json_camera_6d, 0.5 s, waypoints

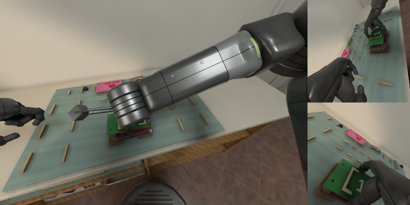R -99 68 400, -8 70 71, -24 -71 66, 85, tips 15 -3 125, 24 96 125, 6 96 125, -10 43 56, -22 42 51. L -357 81 293, 0 66 75, -57 61 -54, 18, tips 17 -24 107, 17 -70 108, 6 -43 74, -10 -40 66, -21 -39 59. Base. Head 0 36. Camera 421, 0 -66 -75
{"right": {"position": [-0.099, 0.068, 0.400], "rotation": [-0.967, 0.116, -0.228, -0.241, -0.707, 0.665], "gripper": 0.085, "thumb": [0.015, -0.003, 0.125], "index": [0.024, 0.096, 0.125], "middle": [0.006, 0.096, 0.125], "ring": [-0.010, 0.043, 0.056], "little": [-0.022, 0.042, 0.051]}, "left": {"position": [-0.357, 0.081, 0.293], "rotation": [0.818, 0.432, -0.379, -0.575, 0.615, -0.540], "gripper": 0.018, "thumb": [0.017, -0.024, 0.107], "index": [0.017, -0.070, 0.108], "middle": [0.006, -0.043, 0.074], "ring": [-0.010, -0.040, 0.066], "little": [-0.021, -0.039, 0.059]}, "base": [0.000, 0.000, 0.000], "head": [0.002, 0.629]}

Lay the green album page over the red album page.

{"right": {"position": [-0.100, 0.069, 0.399], "rotation": [-0.967, 0.115, -0.226, -0.240, -0.707, 0.665], "gripper": 0.069, "thumb": [0.015, 0.012, 0.125], "index": [0.023, 0.088, 0.126], "middle": [0.006, 0.090, 0.125], "ring": [-0.010, 0.043, 0.055], "little": [-0.022, 0.042, 0.051]}, "left": {"position": [-0.357, 0.081, 0.294], "rotation": [0.819, 0.432, -0.379, -0.574, 0.615, -0.541], "gripper": 0.018, "thumb": [0.017, -0.024, 0.107], "index": [0.017, -0.071, 0.108], "middle": [0.007, -0.043, 0.074], "ring": [-0.010, -0.040, 0.066], "little": [-0.021, -0.039, 0.059]}, "base": [0.000, 0.000, 0.000], "head": [0.002, 0.628]}
